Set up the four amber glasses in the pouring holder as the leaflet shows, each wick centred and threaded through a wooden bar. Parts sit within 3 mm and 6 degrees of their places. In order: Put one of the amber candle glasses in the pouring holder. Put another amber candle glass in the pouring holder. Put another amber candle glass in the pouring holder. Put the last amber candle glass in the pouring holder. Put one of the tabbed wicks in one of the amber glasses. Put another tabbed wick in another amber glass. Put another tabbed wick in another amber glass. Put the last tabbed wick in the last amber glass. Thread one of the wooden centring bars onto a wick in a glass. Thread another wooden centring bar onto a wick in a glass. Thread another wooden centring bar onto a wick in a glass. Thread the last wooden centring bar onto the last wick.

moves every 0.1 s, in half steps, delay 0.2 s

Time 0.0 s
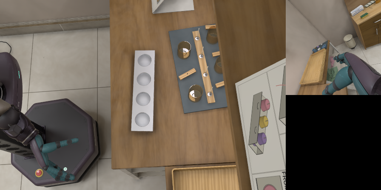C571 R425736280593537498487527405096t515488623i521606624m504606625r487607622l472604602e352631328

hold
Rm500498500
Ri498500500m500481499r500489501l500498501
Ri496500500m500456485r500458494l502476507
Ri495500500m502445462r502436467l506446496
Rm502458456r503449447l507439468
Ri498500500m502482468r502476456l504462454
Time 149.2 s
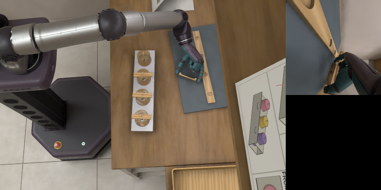C571 R524797372466559427591500458061t514495624i515598625m506544564r490542557l478541552e457709382

Rm500500506r500500507l501498505
Rm500500505r500499505l500500503
Rm500500503r500500504l500501503
Rl500500502
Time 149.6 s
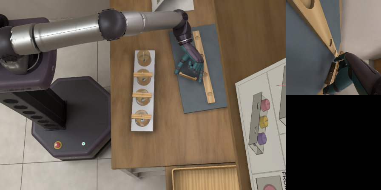C571 R524797372466559427591500458063t515494624i515600625m506544572r490540563l479539557e457709382

Rm500500501r500500501
hold
Rl501500500
R497496499507500496500
R496494497521500492500
R496490493533500485500
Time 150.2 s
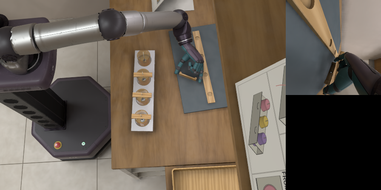C571 R524797372466559427591500458063t515494624i515600625m506544574r490540566l479539559e457709382

R495490489542500481500
R495488491545500479500
R494490492547500478500
R494490492547500478500
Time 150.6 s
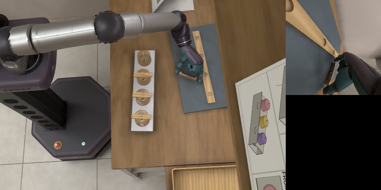C571 R524797372471572437591500458063t515494624i515600625m506544574r490540566l479539559e456702376

R493490490547500478500
R493490490545500479500
R495492489545500479500
R494494492546500481500
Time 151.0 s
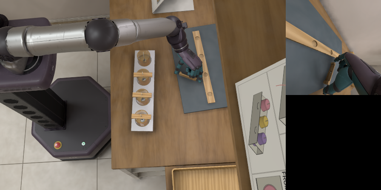C571 R524796371481588457591499458063t515494624i515600625m506544574r490540566l479539559e453693364

R495494489548500480500e469476417
R493496490547500478500e466482416
R495496489547500478500
R493498490547500478500
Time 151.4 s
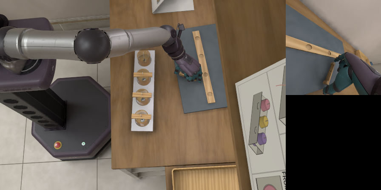C571 R524796371491598481591500458063t515494624i515600625m506544574r490540566l479539559e449687352

R493498490547500478500
R493500490547500478500
R493502490545500479500
R493504490546500481500
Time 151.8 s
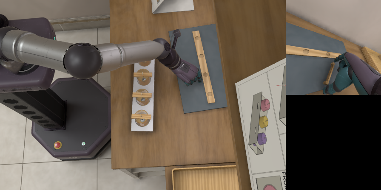C571 R523796370503600505591499458063t515494624i515600625m506544574r490540566l479539559e443685340

R494504492546498481500
R494506492547498478500
R494506492547500478500
R493506490547500478500
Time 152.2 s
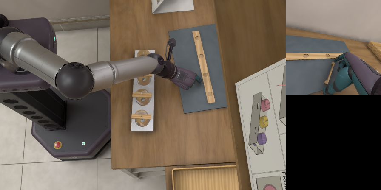C571 R523797370513595529591500458063t515494624i515600625m506544574r490540566l479539559e437689327

R495504491547500478500
R496502493540500482500
R497500495
hold
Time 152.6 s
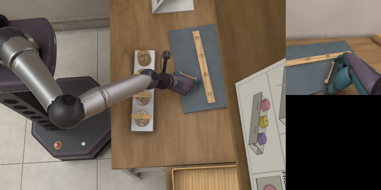C571 R523798370523582552591500459063t515494624i515600625m506544574r490540566l479539559e428704310

hold
hold
hold
hold
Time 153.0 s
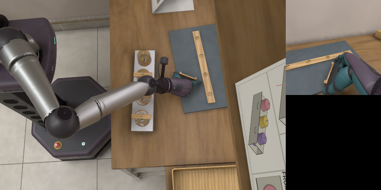C571 R523797369526577558591500459063t515494624i515600625m506544574r490540566l479539559e422713304

hold
hold
R499500503
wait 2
R500498504
R501498506501502497500t500506500i500494500
hold
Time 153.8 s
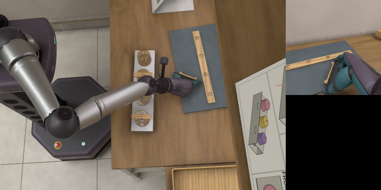C571 R523798369526577558591500459063t515494624i515600625m506544574r490540566l479539559e422714304

Rt500506500
R498498501500500500500t500506500i500495500
Rt500506500i500495500
Rt500506500i500495500
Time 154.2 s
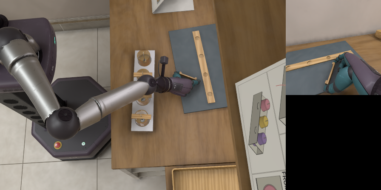C571 R523797370527576558591500458054t515500624i515594625m506544574r490540566l479539559e422715304

Rt500503500i500498500
Rt500507501i500493501m500500498r500500498l500500499
Rt500509501i500490501m500500497r500500497l500500497
Rm500500497
Rt501510500i501490500m500500497r500500497l501500497
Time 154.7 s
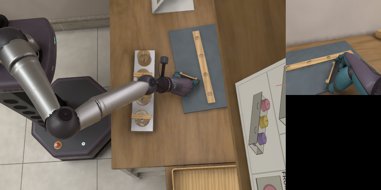C571 R523798370527576558591500458049t515503624i515591625m506544574r490540566l479539559e422715304

Rt500510500m500500497r500500497l501501498
Rm500500497l501501498
Rm500500497r500500497l500500498
hold
Rm500500497r500501497l500500498
R499494503495500503500
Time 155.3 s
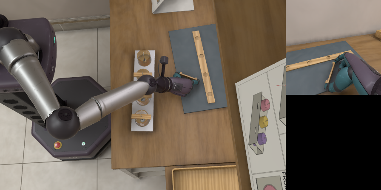C571 R523797370527576558591500458048t515504625i515590625m506544567r490540560l479540554e422715304

R499490503488500506500m500500497r500501498l500501498
R501486506476500510500e543420545
R501486506467498515500t501510500m500501498r499501499l500501499e554396567
R502486508462498517500
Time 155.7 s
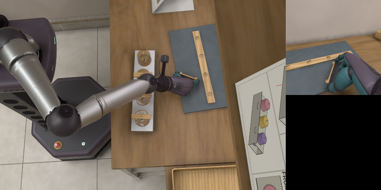C571 R523797370526579556591500458048t515504624i515590625m506544564r490541557l479540552e423712305

R502484508458498519500
R502484508456498520500r500501499l500501499
R504484507454500519500
R504486507454500519500
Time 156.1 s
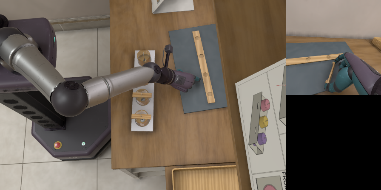C571 R523796371517590539591500459049t515504624i515590625m506545563r490542557l478541551e432696317

R504488507454500519500e539446608
R502490508455498518500e535468595
R502492508456498520500
R500496509456498520500
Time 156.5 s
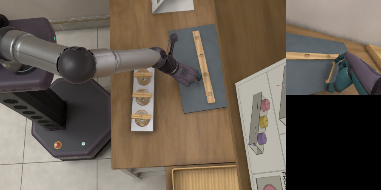C571 R524794371508598516591500459049t515504624i515590625m506545563r490542556l478542551e440682336

R501498511456498520500
R500500509454498519500
R500502509454498519500
R502502508454498519500
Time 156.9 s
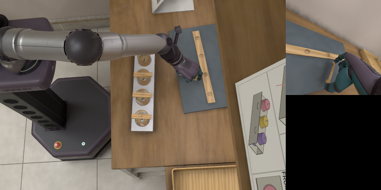C571 R524794371497600493592500460049t515504624i515590625m506545563r490542556l478542551e444680348

R500504509455498518500
R500506509455498518500
R502506508455498518500
R502508508455500518500
